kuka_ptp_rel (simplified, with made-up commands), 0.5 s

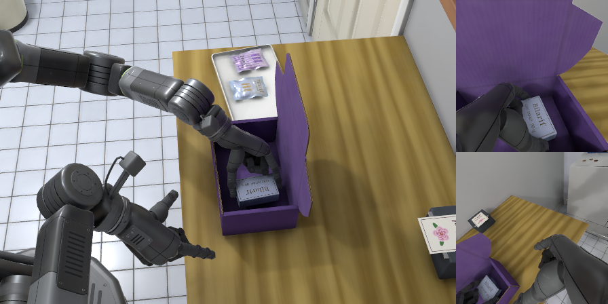R joints 113 41 -94 135 -123 92 -5, 473 -88 198, 50 57 -65, 51 -80 -31, 72, tips 15 -12 123, 16 105 124, 6 43 75, -10 40 66, -21 39 60. L joints 50 30 -40 102 36 -65 68, 596 85 43, 11 -58 -81, -98 -18 0, 54, tips 15 -1 125, 15 -95 126, 6 -45 63, -10 -42 56, -22 -42 51. Torso joints 187. Base. Camera 521 -550 1013, 2 60 -80, 100 -3 0

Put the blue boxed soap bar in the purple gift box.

R: GRIP(71.5)
L: PTP_REL {A1 -1.36, A2 -0.26, A3 -0.36, A4 -1.05, A5 -0.96, A6 1.93, A7 -0.39}
L: GRIP(55.9)
L: SET_thumb({thumb_x -0.4, thumb_y 14.2, thumb_z -0.3})
L: SET_index({index_x -0.7, index_y -13.2, index_z -1.2})
